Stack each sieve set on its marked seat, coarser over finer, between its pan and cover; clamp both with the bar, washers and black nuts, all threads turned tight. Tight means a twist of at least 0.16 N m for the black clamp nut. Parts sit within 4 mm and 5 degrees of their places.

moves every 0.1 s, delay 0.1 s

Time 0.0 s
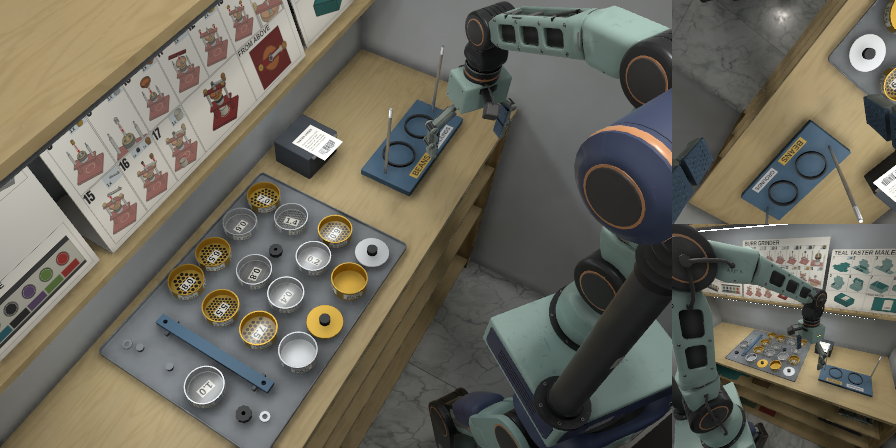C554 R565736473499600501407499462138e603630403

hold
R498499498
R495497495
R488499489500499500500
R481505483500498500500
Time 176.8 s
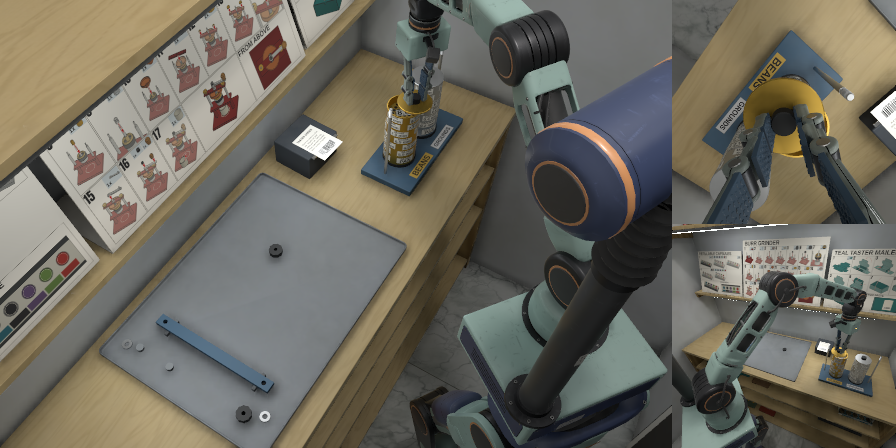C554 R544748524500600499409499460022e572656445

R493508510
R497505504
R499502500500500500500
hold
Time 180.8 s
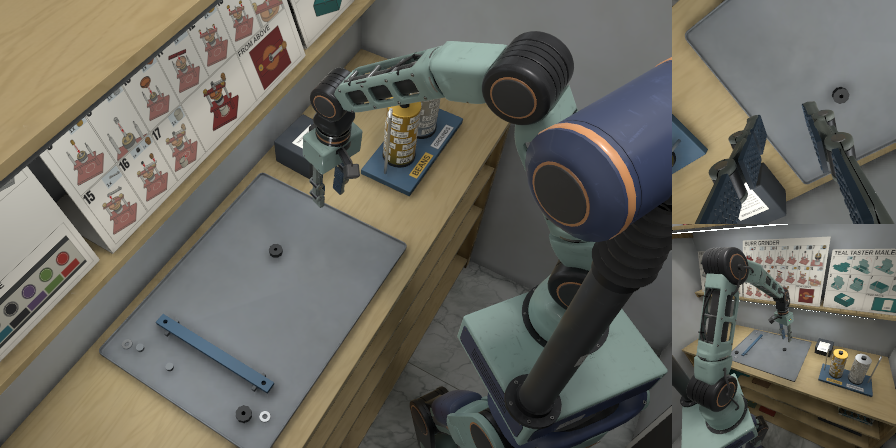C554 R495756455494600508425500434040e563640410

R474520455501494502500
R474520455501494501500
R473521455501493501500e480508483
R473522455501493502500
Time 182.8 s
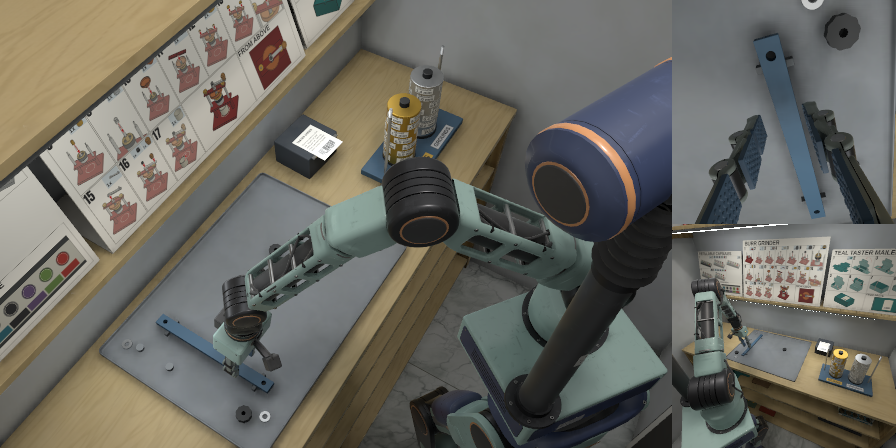C554 R454793383484598510447500415040e529665379

R494500503
R487501507
R481504512
R477506514499500500500
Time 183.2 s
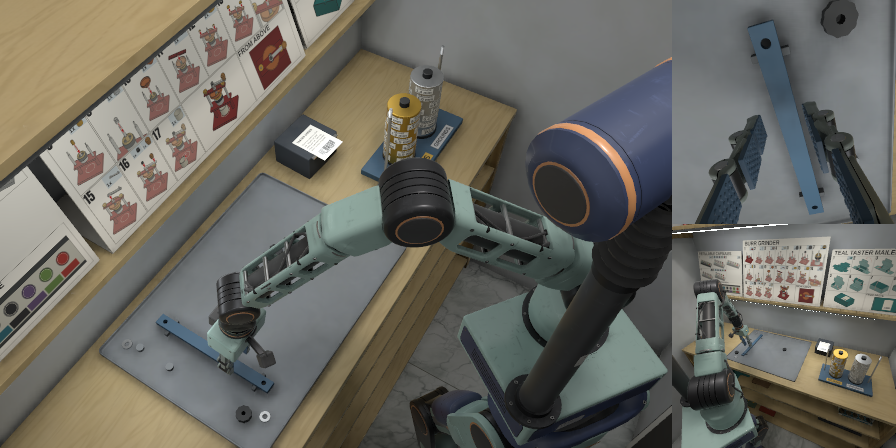C554 R451794385484598510447500415040e527666380

R475509514
R477512513
R483515510
R489515507
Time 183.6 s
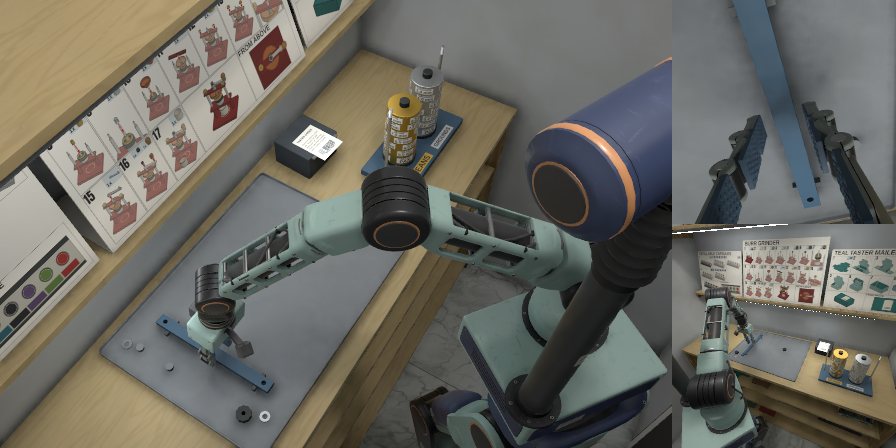C554 R440798391485598509447499415040e522676385

R494513503
R497509501
R499506500
hold
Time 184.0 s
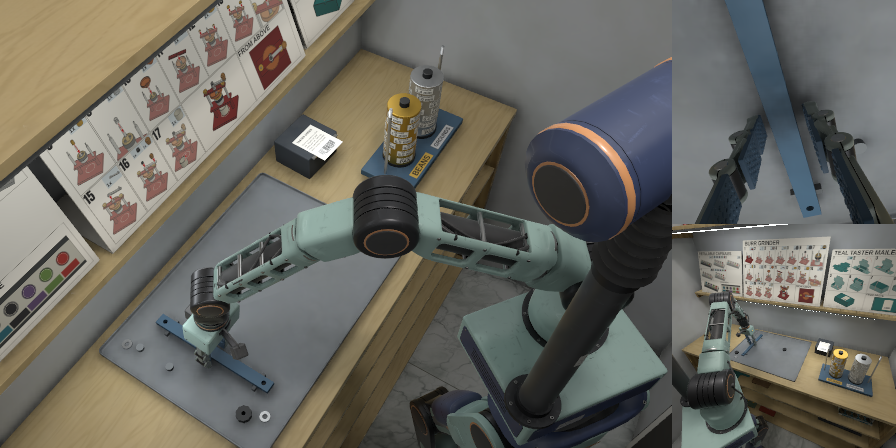C554 R438803392485598509447499415040e519682386

R500500500
R500500500500500500477
hold
hold
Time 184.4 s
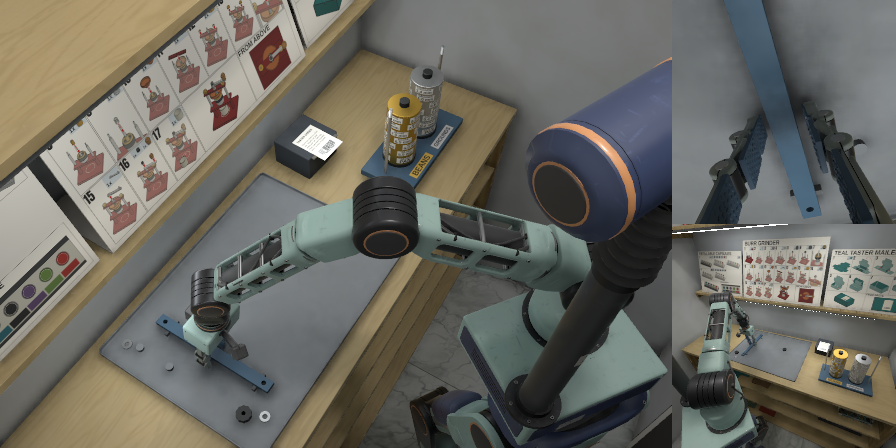C554 R438803392484598509447499415036e519682386

hold
hold
hold
R500500500500500500492
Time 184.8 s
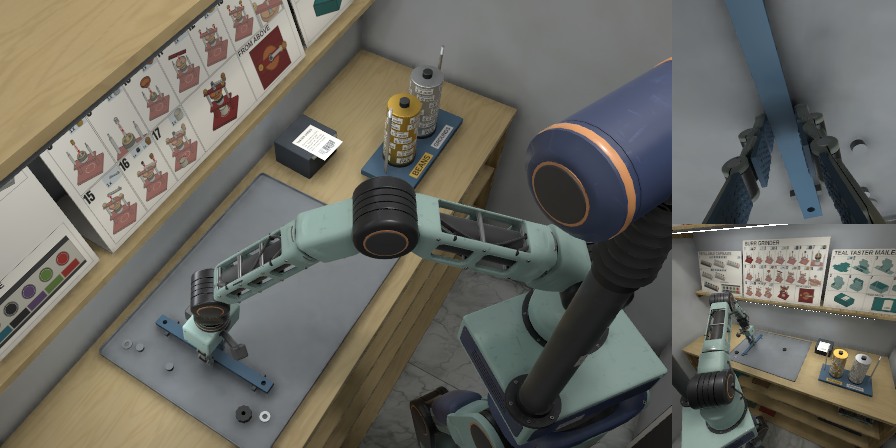C554 R438804392484598509447499415023e519682386

hold
hold
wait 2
R501493500
R502486502
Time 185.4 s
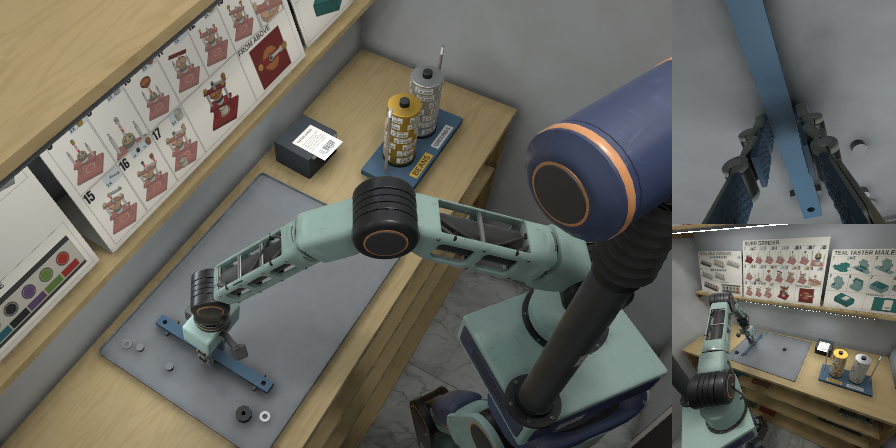C554 R438804392484598509447499415023e519682386

R507480509
R515479517500501500500
R522477526500504500500
R527477531500507499500
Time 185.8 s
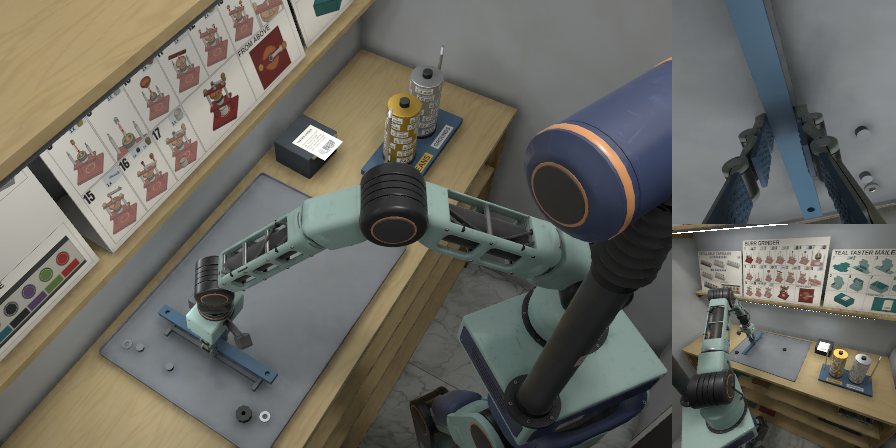C554 R441796396484598509447499415023e522675388

R530476534500509499500
R531476536500510499500
R532476537499511499500
R532477537500512499500
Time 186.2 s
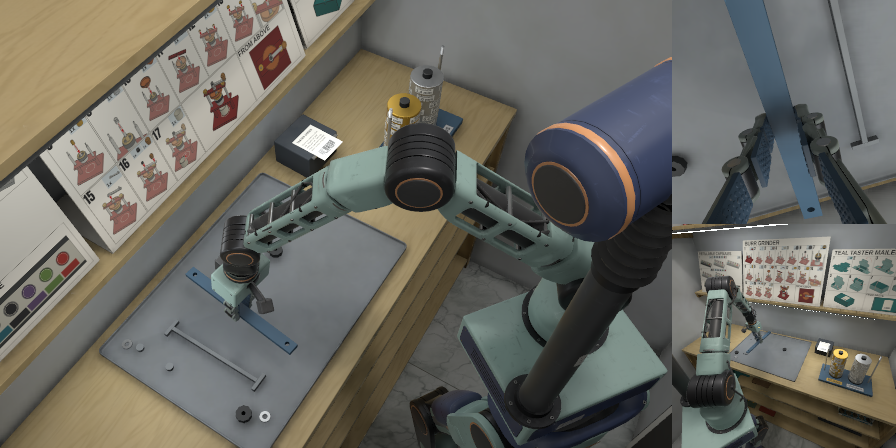C554 R454786411485598511437499422023e531662394

R533477537500513499500
R533477537500513500500
R533477538500513500500
R533477538500514499500
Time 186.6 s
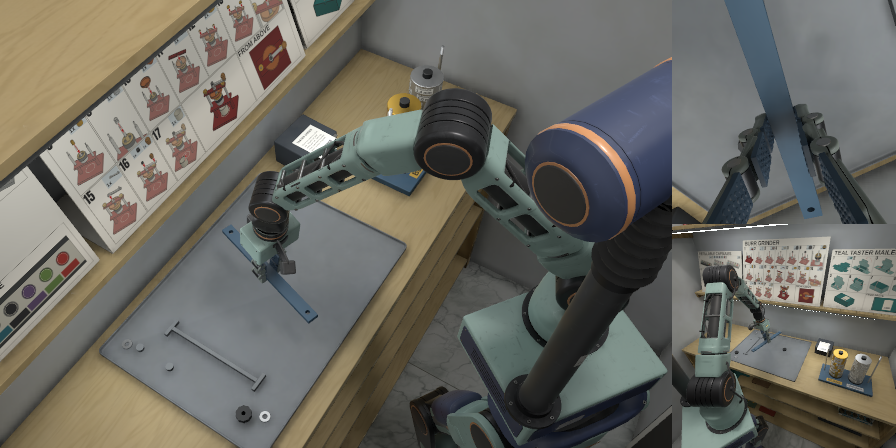C554 R468776427487598512423498436023e541652399

R532477536500515499500
R532478537500515499500
R533478538500515499500
R533478538500515500500
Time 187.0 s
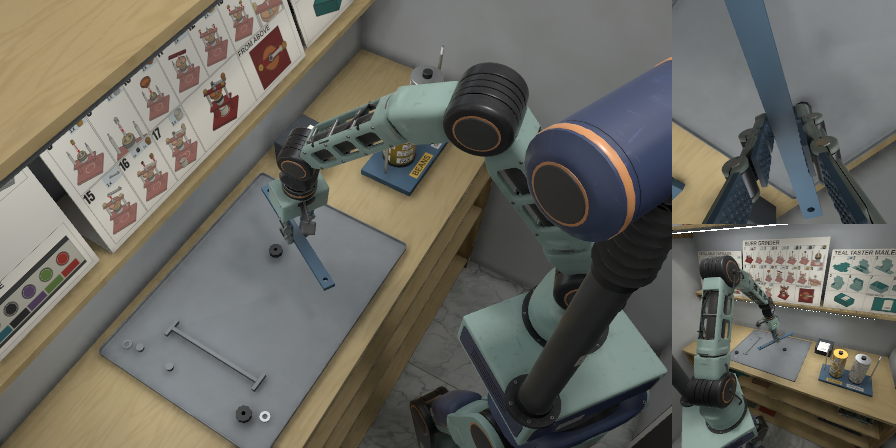C554 R482767444491599514411499454023e551645402

R532479537501515500500
R533479538501515499500
R533479539500516499500
R532479538500516500500
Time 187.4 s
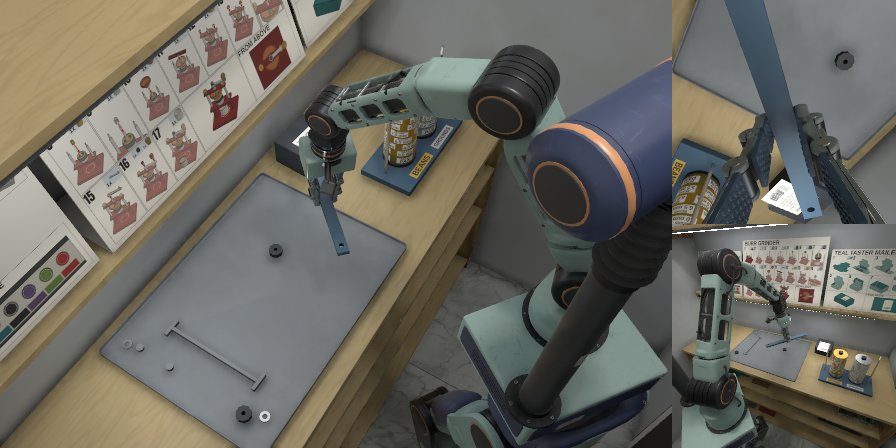C554 R496757460495599516403499475023e558641405

R533481538500515500500
R533481539500515499500
R532481540500515499500
R532482540501515499500
